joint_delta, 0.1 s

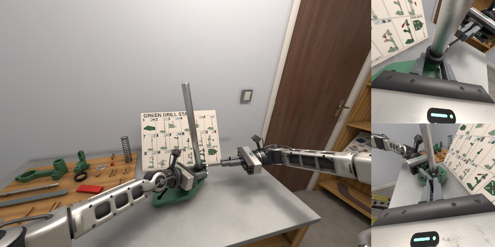R joints 5 90 -30 87 2 63 -117, 424 -371 120, 46 87 -17, 89 -45 7, 4. L joints 71 -6 -93 65 -76 13 -28, 471 -285 73, 18 -93 -33, -97 -22 8, 37. Torso joints 355. Base. Head -27 21. Camera 124 -42 448, 83 -42 -35, -45 -89 0

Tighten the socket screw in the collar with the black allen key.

R500498499498503502583496 L499502505504503503495463 B500500500
